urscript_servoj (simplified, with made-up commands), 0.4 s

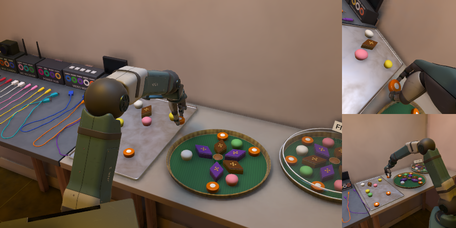R joints 36 24 93 26 -7, 568 -356 74, -3 -7 -100, 86 -50 1, 18, tips 15 24 124, 16 70 125, 7 44 68. Torso joints 477. Base. Camera -579 -85 849, 82 -17 -54, -22 -97 -3
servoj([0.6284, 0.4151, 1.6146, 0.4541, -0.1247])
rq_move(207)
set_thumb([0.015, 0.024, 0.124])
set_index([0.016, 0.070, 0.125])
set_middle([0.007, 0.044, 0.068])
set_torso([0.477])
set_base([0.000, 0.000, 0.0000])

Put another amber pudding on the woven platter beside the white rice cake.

servoj([0.7140, 0.2967, 1.8307, 0.3673, -0.1302])
rq_move(246)
set_thumb([0.015, 0.027, 0.124])
set_index([0.016, 0.067, 0.124])
set_base([0.000, 0.000, 0.0002])
